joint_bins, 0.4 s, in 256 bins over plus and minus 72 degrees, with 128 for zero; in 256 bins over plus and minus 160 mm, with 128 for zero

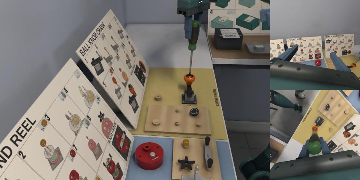R joints 109 54 -87 101 -75 105 -69, 438 -261 228, 0 0 -100, 88 48 0, 32. L joints 70 47 -25 124 -119 76 17, 498 167 409, 85 -47 -24, -52 -82 -24, 110. Torso joints 365. Camera 799 538 546, -16 -84 -52, -97 22 -5

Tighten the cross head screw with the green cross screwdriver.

122 128 134 128 126 131 65 65 128 128 128 128 128 128 128 255 128
